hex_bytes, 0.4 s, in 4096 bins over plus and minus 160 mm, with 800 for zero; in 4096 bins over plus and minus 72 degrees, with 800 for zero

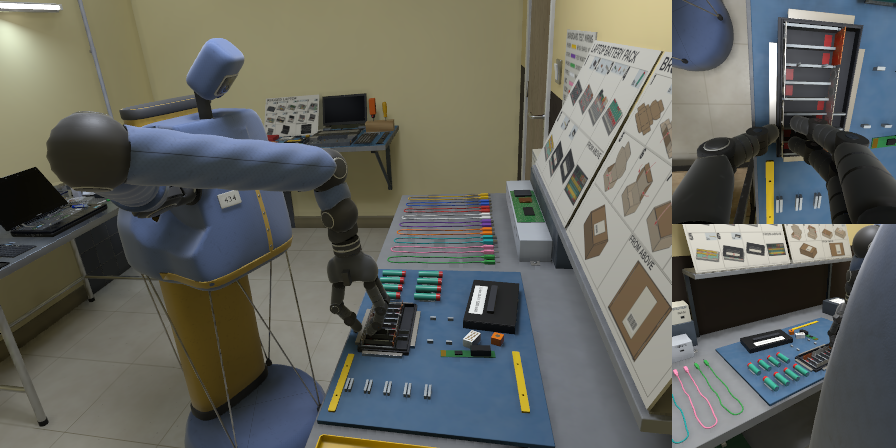R 0 604 928, 11 99 -3, 95 -11 -28, 13, tips 0 -18 177, 15 17 178, -15 17 178. Base. Camera 1454, -4 36 93, 99 10 0

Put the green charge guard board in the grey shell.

7EF8A16E2809817730E9F800800800800800800800800800800800800
